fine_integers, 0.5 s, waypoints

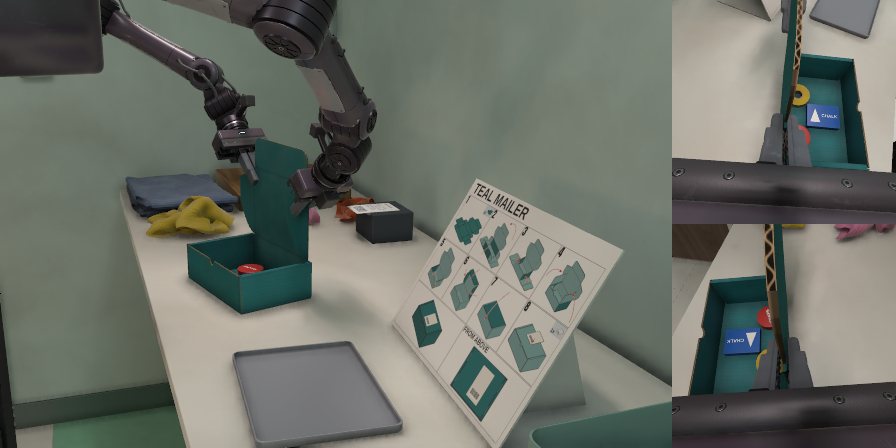R 491 -105 174, -1 74 -67, 100 1 -1, 7. L 495 74 202, -1 -74 -67, -100 0 1, 2. Base. Camera -249 -1268 535, 56 78 -27, 82 -58 1
49065,-10480,17447,-17140,-17289,-7595,735,49502,7406,20159,17227,-17193,7524,240,0,0,0

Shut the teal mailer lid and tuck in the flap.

49175,-10504,17365,-17229,-17258,-7732,0,49470,7749,20226,17208,-17108,7526,1637,0,-14,0
